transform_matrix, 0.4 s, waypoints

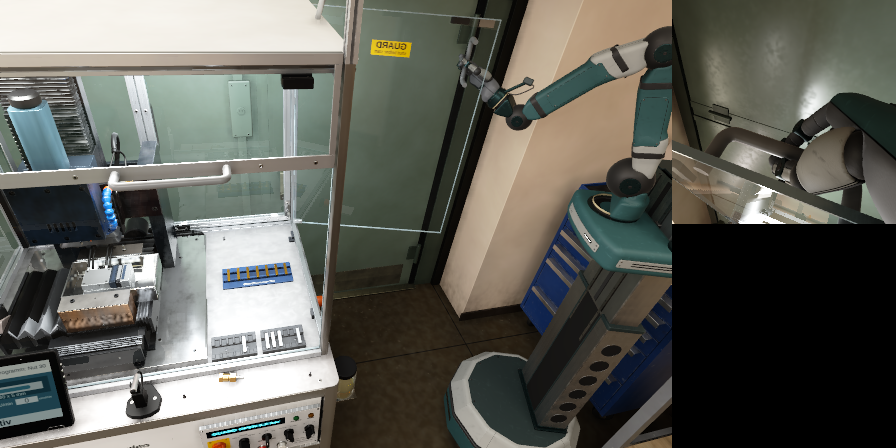R 553 -200 1597, 79 25 56, 30 -95 0, 0, tips 15 54 120, 20 60 125, 4 40 122. Base. Camera 834 1090 1958, 3 -79 -62, -99 -9 7
matrix: -0.536 0.297 0.791 0.553 -0.164 -0.955 0.247 -0.200 0.828 0.003 0.560 1.597; gripper: 0.000; thumb: 0.015 0.054 0.120; index: 0.020 0.060 0.125; middle: 0.004 0.040 0.122
base: 0.000 0.000 0.000

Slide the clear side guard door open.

matrix: -0.545 0.270 0.793 0.551 -0.155 -0.963 0.222 -0.219 0.824 -0.002 0.567 1.597; thumb: 0.018 0.071 0.110; index: 0.020 0.043 0.117; middle: 0.005 0.038 0.120
